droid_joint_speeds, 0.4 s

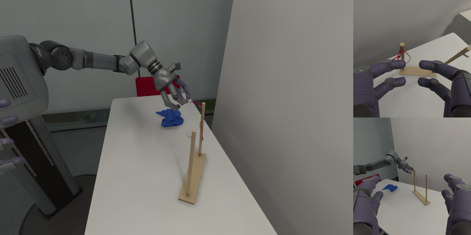R joints 7 15 13 125 -85 82 -133, 497 -86 484, 29 95 -7, 96 -29 -1, 151, tips 22 -87 176, 22 87 176, -22 87 176, -22 -87 176. L joints -7 71 11 134 45 -77 145, 633 423 353, 68 15 -72, 27 -96 5, 27, tips 22 23 156, 22 -23 156, -22 -23 156, -22 23 156. Torso joints 652. Camera 929 -125 699, -44 71 -56, 84 54 2

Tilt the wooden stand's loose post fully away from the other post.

[0.00, 0.00, 0.00, 0.00, 0.00, 0.00, 0.00, 0.00, 0.000, 0.000, 0.000, 0.000, 0.000, 0.000, 0.000, 0.000, 0.000, 0.000, 0.000, 0.000, -0.48, -0.50, -0.09, 0.27, -1.06, 0.52, 0.04, 0.82, 0.000, 0.000, 0.000, 0.000, 0.000, 0.000, 0.000, 0.000, 0.000, 0.000, 0.000, 0.000, 0.000]
